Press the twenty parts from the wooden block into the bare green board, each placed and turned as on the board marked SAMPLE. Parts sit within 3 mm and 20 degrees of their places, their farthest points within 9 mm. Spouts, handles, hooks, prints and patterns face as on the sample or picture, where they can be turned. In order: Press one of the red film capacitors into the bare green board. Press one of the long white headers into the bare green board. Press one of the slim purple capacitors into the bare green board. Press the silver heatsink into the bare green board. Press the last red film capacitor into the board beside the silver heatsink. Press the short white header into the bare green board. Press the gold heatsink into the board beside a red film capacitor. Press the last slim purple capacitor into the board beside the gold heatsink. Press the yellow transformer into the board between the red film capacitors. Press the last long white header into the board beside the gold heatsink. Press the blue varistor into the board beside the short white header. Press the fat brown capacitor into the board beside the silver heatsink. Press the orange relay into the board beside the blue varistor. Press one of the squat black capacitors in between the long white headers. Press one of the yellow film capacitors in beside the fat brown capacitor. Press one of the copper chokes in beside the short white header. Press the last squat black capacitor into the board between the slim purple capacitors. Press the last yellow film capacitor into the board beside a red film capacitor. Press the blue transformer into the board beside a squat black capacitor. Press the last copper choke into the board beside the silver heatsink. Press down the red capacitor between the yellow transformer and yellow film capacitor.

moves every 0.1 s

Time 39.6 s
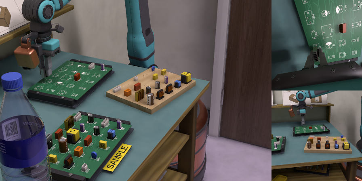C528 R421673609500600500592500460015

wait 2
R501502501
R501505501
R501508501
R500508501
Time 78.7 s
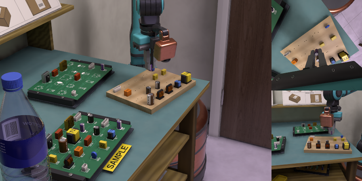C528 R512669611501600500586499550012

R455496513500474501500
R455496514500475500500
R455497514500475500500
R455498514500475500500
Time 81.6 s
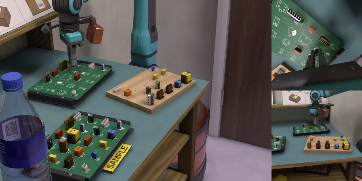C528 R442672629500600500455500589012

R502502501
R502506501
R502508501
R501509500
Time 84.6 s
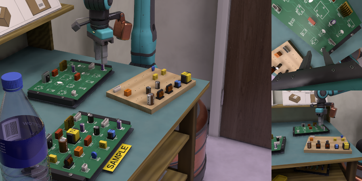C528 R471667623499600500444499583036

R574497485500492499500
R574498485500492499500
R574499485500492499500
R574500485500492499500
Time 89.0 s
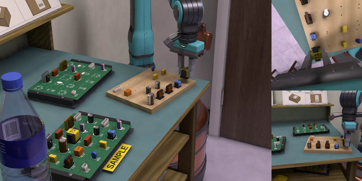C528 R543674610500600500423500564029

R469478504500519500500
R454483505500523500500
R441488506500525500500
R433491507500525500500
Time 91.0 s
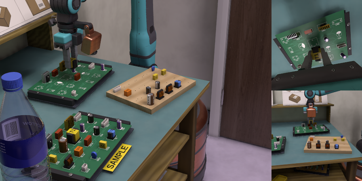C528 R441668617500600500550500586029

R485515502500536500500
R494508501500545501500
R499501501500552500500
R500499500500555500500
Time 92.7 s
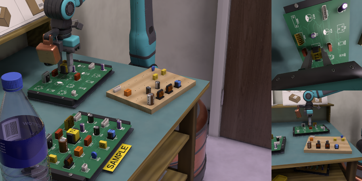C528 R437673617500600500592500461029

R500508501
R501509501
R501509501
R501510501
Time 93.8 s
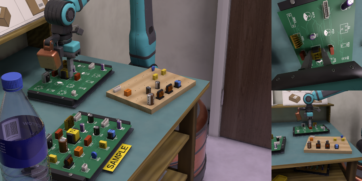C528 R437678617500600500592500461029

R500499501500500500510
R500499501500501500507
hold
hold
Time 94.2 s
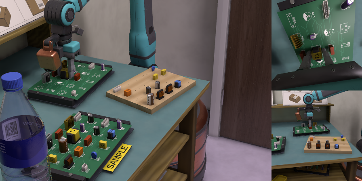C528 R437678617500600500592500460036

R501497501
R501492500
R501484500
R500476501
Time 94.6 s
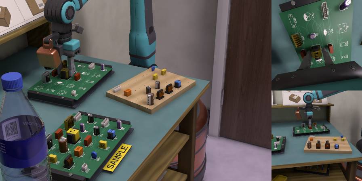C528 R437676617500600500592500460036

R502471501
R508473497500501500500
R517479492500503500500
R531486484500506500500
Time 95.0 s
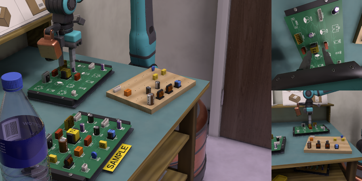C528 R440667615500600500591500459036

R543491478500508500480
R554497473500508500500
R560502470500508500500
R563508468500508500500
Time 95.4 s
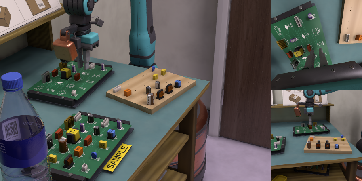C528 R454666608500600500587501451016

R564512468499509500500
R561516470499509499500
R556518473499509499500
R544517478500508499500
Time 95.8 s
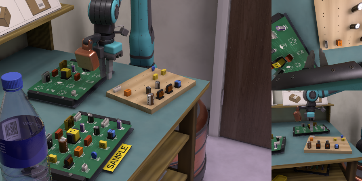C528 R474671598499600500582501443016

R533515484500508499500
R519509491
R509505496
hold
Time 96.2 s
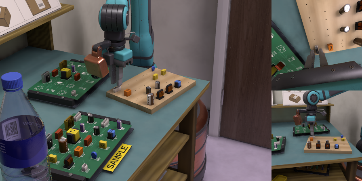C528 R483675594500600500578500437016

hold
hold
hold
R500507501500501500500
R500515501500502500500
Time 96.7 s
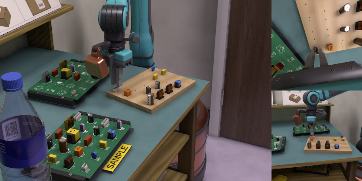C528 R483676594500600500578500437016

R500517501
hold
hold
hold
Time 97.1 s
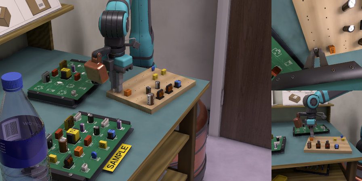C528 R483680594500600500577500436016

R500499501500500500484
hold
hold
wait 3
R500495502
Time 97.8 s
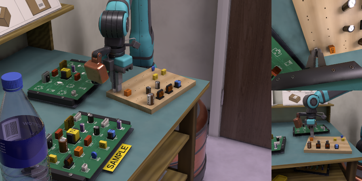C528 R483680594500600500577500436008

R500490502
R500483501
R499479502
R495478507499499500500
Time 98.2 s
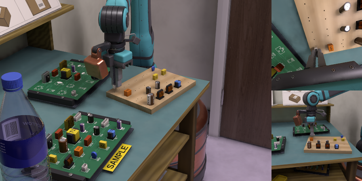C528 R483675594500600500577500436008

R489478514499497500500
R479480526500495500500
R470483535500494500500
R463485544500494500500
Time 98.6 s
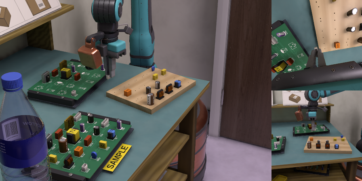C528 R476670602501600500580500440008

R459487549500494501500
R457488551500494501500
R456490552500493501500
R455492552500493500500
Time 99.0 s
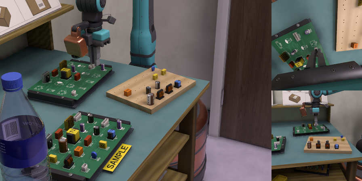C528 R462666617500600499584499446008

R455494553501493500500
R456497553501493501500
R456501552501493501500
R459509549500493501500
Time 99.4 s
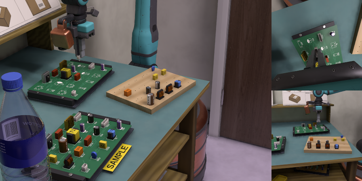C528 R447665634501600500588499453008

R463516544500494501500
R471520535500494501500
R479518525501494501500
R488512515
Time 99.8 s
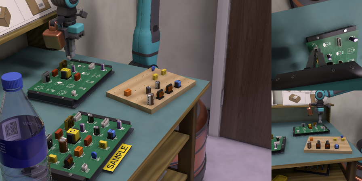C528 R438671644500600499591499458008

hold
R499502503500499500500
hold
R501499500
hold
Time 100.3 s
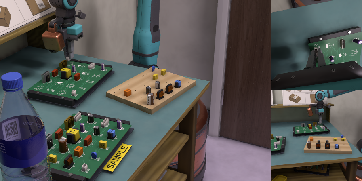C528 R436673646500600500592500461008

hold
hold
R502499500
hold
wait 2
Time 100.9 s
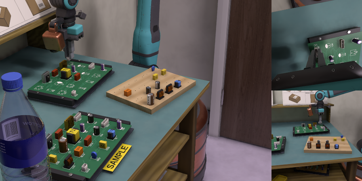C528 R437673645500600500592500461008

hold
R500502501
R500506501
R500508501
R500509501
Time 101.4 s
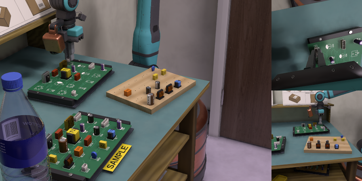C528 R437675645500600500592500461008

R500509501
R500509501
R501509501
R501508501
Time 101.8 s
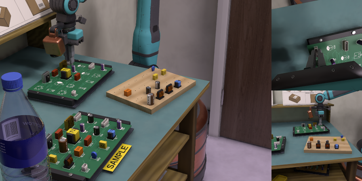C528 R436678646500600500592500461008

R501506500
hold
R500504500500499500500
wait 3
R500502500
R501499500500500500510
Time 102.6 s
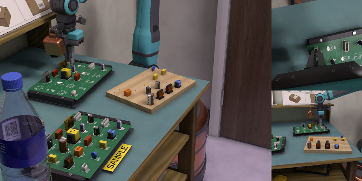C528 R436678646500600500592500461008

R501499500500500500507
hold
hold
R500497501
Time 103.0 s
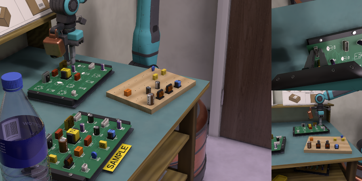C528 R437678645500600500592500461015

R500489501
R502481501
R510482499500501500500
R521488497500503500500
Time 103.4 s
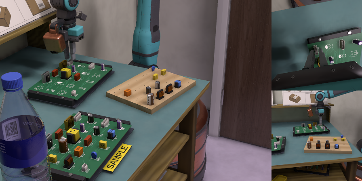C528 R438673645500600500592500461015

R537495493500505500500
R551498491500506500500
R563499489500506500500
R570499488500507500500
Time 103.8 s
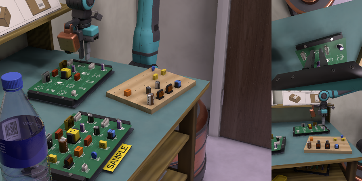C528 R454673642500600501589501455015

R573500488499507500500
R575500487499507500500
R575500488499506499500
R575500487500507499500
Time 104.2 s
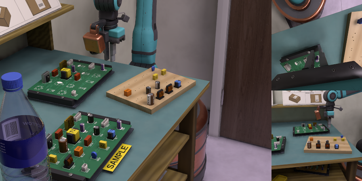C528 R478673639499600500586501448015

R575500487500507499500
R575500487500507499500
R572500488499506499500
R566500489499506499500
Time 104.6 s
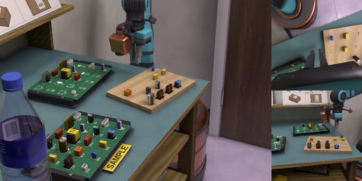C528 R502673635499600500581501442015

R555500490499507499500
R542500493500507499500
R525499496
R512499498
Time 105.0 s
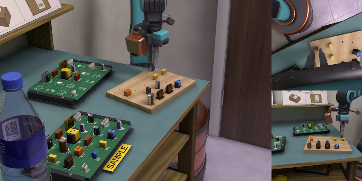C528 R515674633499600500577501437015

hold
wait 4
R500499502
hold
hold
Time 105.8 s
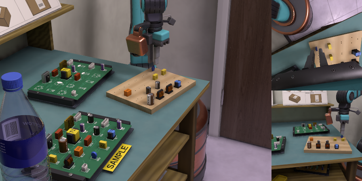C528 R515673633500600500577500436015

R500507502
R500514502500501500500
R500518502
R500515501
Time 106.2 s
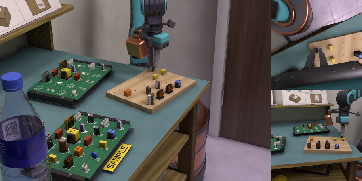C528 R515676633500600500577500436015

R500510501
R500506501
hold
hold
